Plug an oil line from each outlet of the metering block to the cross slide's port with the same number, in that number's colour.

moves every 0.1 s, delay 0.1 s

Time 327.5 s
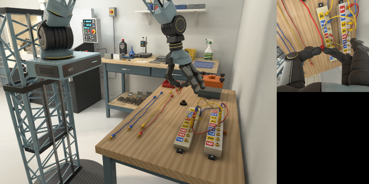C521 R553570458521598499572484432004t500484659i530595676m500511663r470594676e459423431

R522493483515506488500e481517460
R521496482514506488500
R521499481514506488500
R523501482513507487500
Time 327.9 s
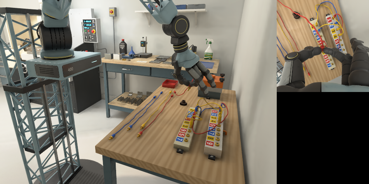C521 R563567450539590518562489423004t500484659i530595676m500511663r470594676e450433410

R523503482513507487500
R523506483513507487500
R523509481512507486500
R524512481511507485500
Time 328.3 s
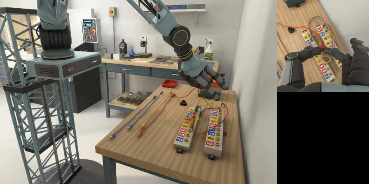C521 R574568442556577529552494415004t500484659i530595676m500511663r470594676e445448394

R525516482511507485500
R524522482511507486500
R523528482509507486500
R518532487508507488500
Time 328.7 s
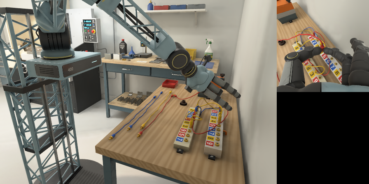C521 R583573435572562533544497410004t500484659i530595676m500511663r470594676e444464384

R514533491506506490500
R508531494
R504528496501501498500
R502521499e503523495
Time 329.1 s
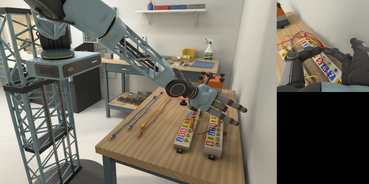C521 R590588430581548532537499407004t500483660i530595676m500510662r470594676e447485377

R501516500t500518487i500498501m500474481r500499501e502516497
R500508499t500514490i500495502m500479486r500495502e503506500
R500503501t500511492m500484490r500496502
Ri500499500r500499500
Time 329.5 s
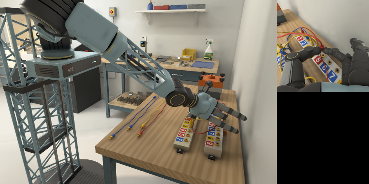C521 R590593430582548532537499407004t500483660i530592678m500510662r470592678e448490376

Ri500502499r500502499
hold
hold
hold
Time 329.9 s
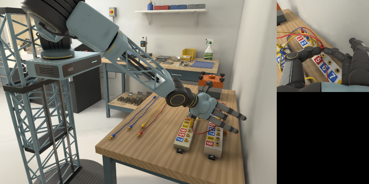C521 R590594430582548532537499407004t500483660i530592677m500511662r470592677e448489376

Ri500502499r500502499
hold
hold
R499504497501500500500
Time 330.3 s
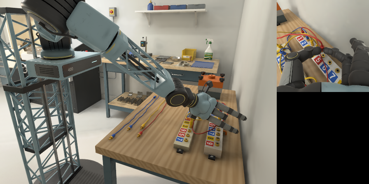C521 R590594430582548532537499407004t500483660i530594676m500511662r470594676e448489376

R498508494501500501500
R498509494
R499507498501500501500
R500505499
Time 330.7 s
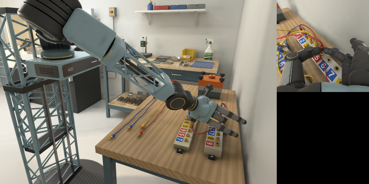C521 R589597429581549532537500407004t500483660i530594676m500511662r470594676e446493375

hold
hold
hold
hold
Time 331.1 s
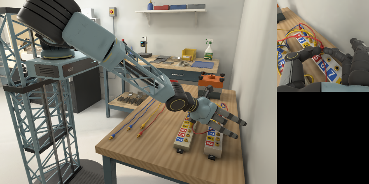C521 R590598428581549533537501407004t500483660i530594676m500511662r470594676e446496374

hold
hold
R500501501499500501500
R501503501
R502505502499500501500
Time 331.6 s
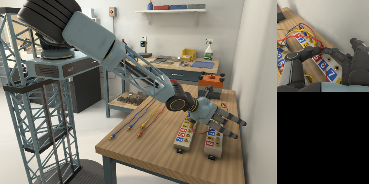C521 R590598428581550532537501407004t500483660i530594676m500511662r470594676e447494375

R501506501
R501504500
R500504500
hold
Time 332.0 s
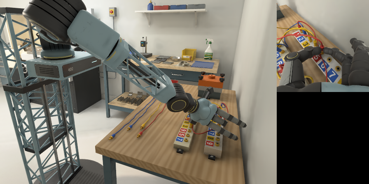C521 R590600429580550532537500407004t500483660i530594676m500511662r470594676e449495375

hold
Rt500513491m500482488
Rt500515490m500479486
R500501500t500517488m500475483
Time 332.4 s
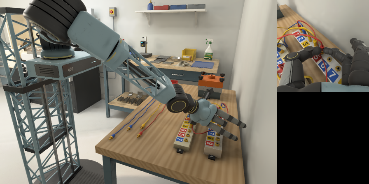C521 R590600429580550532537500407004t500483660i530594676m500511662r470594676e449495375

R500505500t500519486m500472480
R500510501t500520485m500470478
R500508501
hold
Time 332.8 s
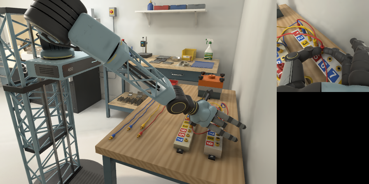C521 R590602429580550532537500407004t500484659i530594676m500511663r470594676e449496375

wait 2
R500502500t500511493m500483490
R500501500t500500501m500499500
Rt500499500m500501500
R500500501500501500500
R502494502500504500500t500498500m500502500e513477511
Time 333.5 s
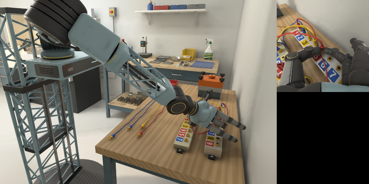C521 R590602429580550532537500407005t500483660i530594676m500511663r470594676e449496375

R503487503500508500500t500498500m500502500e522459521
R504484502500509500500t500495500i500502499m500505500r500502499e522458523
R505486501t500493499i500515492m500510498r500515492e515471517
R504491500i500517491m500508498r500520489
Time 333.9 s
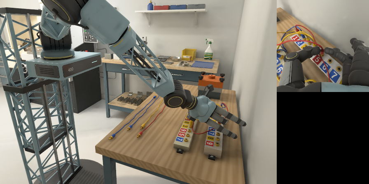C521 R592596430583550524527501404014t500479659i530598675m500516662r470598675e457481383

Rt500498499i500517490m500505498r500517490
Rt500501499i500515490m500501499r500514490
Rt500502499i500513490r500512491
Ri500510492m500499500
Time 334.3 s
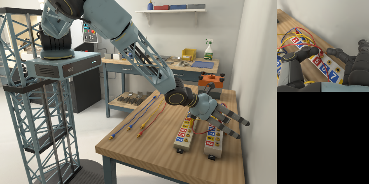C521 R592596429583550524527501404021t500477658i530617664m500521660r470616663e458479384

Ri500506495r500506495
Rt500503500m500497500
Rt500505500m500495500
Rm500495500
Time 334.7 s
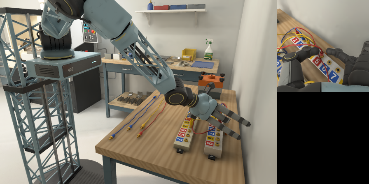C521 R592596429583550524527501404016t500479658i530625657m500518660r470624657e458479384

Rt500504500m500495500
Rt500504500m500495500
Rm500495500
Rt500504500m500495500
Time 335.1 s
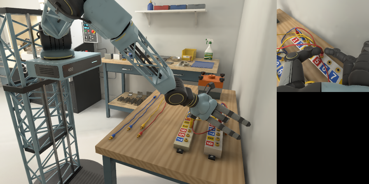C521 R592596429583550524527501404007t500483658i530625657m500513660r470624657e458479384

Rt500504500m500495500
Rt500505500m500495500
Rt500505499m500494499
Rt500505499m500494499
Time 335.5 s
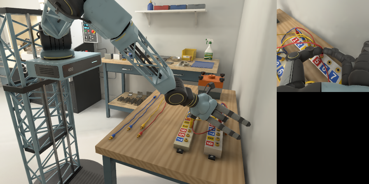C521 R592596429583550524527501404000t500487659i530625657m500508661r470624657e458479384

Rt500503498m500495497
Rt500510493i500496504m500484489r500496504
Rt500516488i500493506m500475481r500493506
R500502500t500519487i500493506m500472478r500493506
R500505500i500492506r500492506
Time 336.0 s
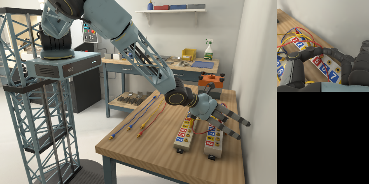C521 R592596429583550524527501404000t500488658i530620661m500507660r470620661e458479384

R500508500i500492506r500492506
R500511500t500517488i500492506r500492506
R500513500i500492505m500473480r500492505
R499515500499500500500i500492505r500492505
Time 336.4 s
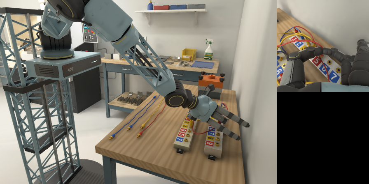C521 R592598429583550524527500404000t500489657i530610669m500507659r470610668e459481384

R499517500i500493504r500492505
R499521500i500493504r500492505
R499523499i500494503r500492504
Rt500517490i500495503r500495502
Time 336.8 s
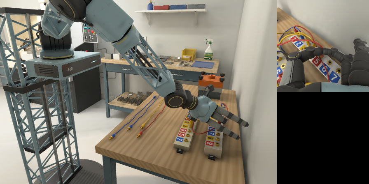C521 R593598430584549523527499404000t500489656i530601673m500506658r470600674e460482385

Ri500496502r500497501
R498523499i500496502m500474483r500497501
Ri500498501r500497501
R498517499t500515492i500501499m500476485r500499500e500513496
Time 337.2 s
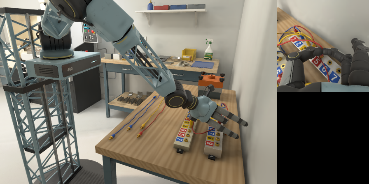C521 R593598430584549523527499404000t500489656i530597675m500506658r470596675e460481385

R498506499t500505497i500512493m500489493r500512494e497504497
R497498499t500493501i500517490m500507500r500520488
R496495498t500488503i500516490m500515502r500527482
R493494497t500487502i500516489m500517502r500519487
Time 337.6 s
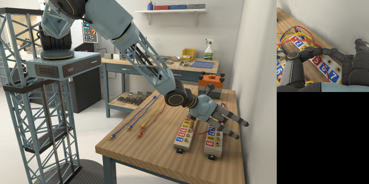C521 R592597429583551523527500404005t500484657i530612667m500512658r470613666e458479385

R491490496i500513490r500512491
R491488497t500496500m500504500
R492489497r500501499
R493491497t500501500
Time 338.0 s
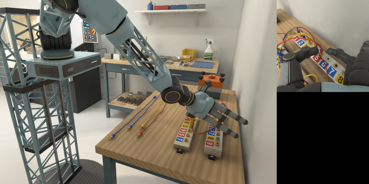C521 R588592427583550523527499404024t500475658i530624658m500523660r470625657e454475384

R494494498m500499500e491498496
R496496499
hold
hold
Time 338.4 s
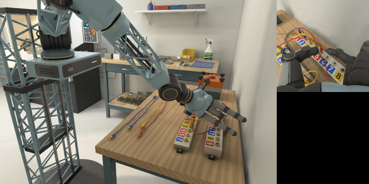C521 R586590427583550523527500404023t500476658i530624658m500522660r470625657e452474383

R500500500
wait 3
Rt500499500m500501500
hold
R497497499
R493491497
R489484496
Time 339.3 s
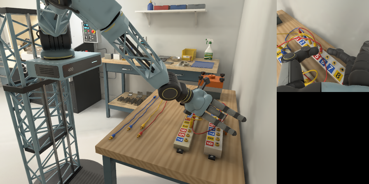C521 R585588426583550523527499404024t500475658i530624658m500523660r470625657e450472383

R485478496500501501500
R485474498500502502500e485470507
R488474504499504504500e495461518
R491478510498505505500
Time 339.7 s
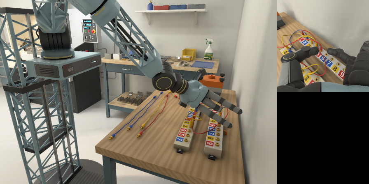C521 R579579425583552521525500403024t500475658i530624658m500523660r470625657e445463384

R493484518498507507500
R495490522498507507500
R497495519498506506500
R498499513498505505500
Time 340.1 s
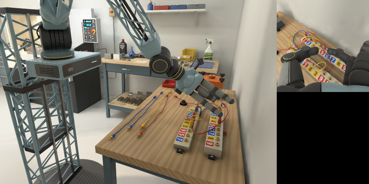C521 R576573433579560511515499401025t500475658i530624658m500523660r470625657e454440406

R498500511498504505500
R499500513499504504500e519480538
R498501513499505504500e521479545
R498500512498505505500e521478550
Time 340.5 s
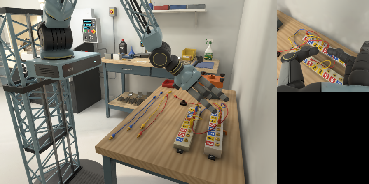C521 R575574438576565505508499400025t500475658i530624658m500523660r470625657e462431422

R499500511499504505500e520480550
R499500511499504504500e519484550
R499501510499505504500e517487549
R500500510499505505500e515488548
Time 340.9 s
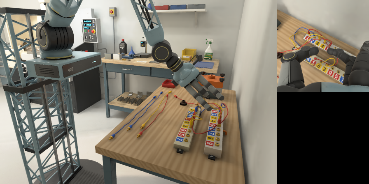C521 R575574443572569500502498400025t500475658i530624658m500523660r470625657e469424442

R499500511499504505500e514490547
R499500511499504504500e512492546
R499501511499505504500e511494545
R499501511499506505500e510495545
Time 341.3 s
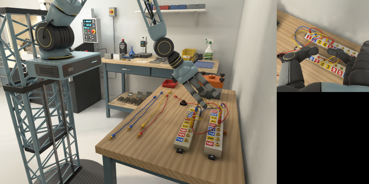C521 R574574448568574496496498400025t500475658i530624658m500523660r470625657e474421460

R499501511499506506500e508496544
R499501512499505506500e506498542
R499501512499505505500e505499539
R499501513499506506500e505500539
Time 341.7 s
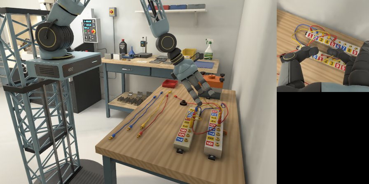C521 R574575452562578491489497401025t500475658i530624658m500523660r470625657e476420473

R499501516500508508500e504501541
R499502519500509509500
R499502522500511509500
R499502525501513511500
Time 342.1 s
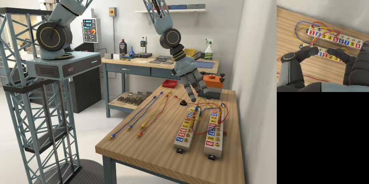C521 R573575460549585483476495403025t500475658i530624658m500523660r470625657e478420493

R499502527502513513500
R499502526503513513500e505505507
R499503525504514512500e507505498
R499503524504514512500e509507492
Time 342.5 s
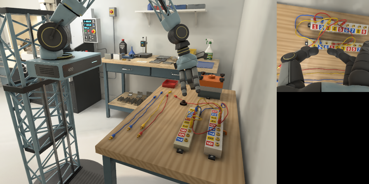C521 R572577472529593479457494410025t500475658i530624658m500523660r470625657e480422498

R499503526505513512500e511509486
R499503526505513512500e513510480
R499502524506513512500e514512477
R499503523507513511500e515514478
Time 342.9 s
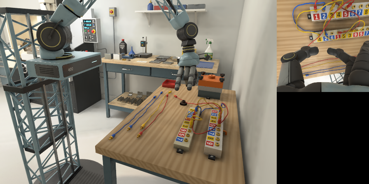C521 R571578482511598481443491418025t500475658i530624658m500523660r470625657e483425494

R499504524508513510500e515515476
R498504525508514510500e516517471
R498504524509514510500e516519467
R499505524509513509500e515521465
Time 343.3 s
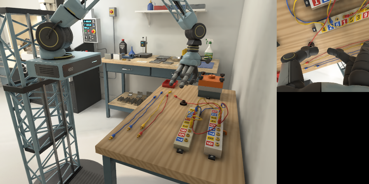C521 R570579494491599493427489433025t500475658i530624658m500523660r470625657e491433482

R499505525510513509500e514523464
R498505526510514509500e513524463
R497506526511514508500e512525463
R497507526511514507500e511526463
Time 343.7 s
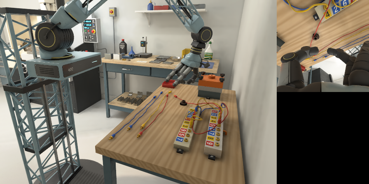C521 R568582505479597509416487447025t500475658i530624658m500523660r470625657e497443468

R497507528511514507500e510528463
R498508530512514506500e509530464
R497511531512514505500e508531465
R496512533512514505500e508533467
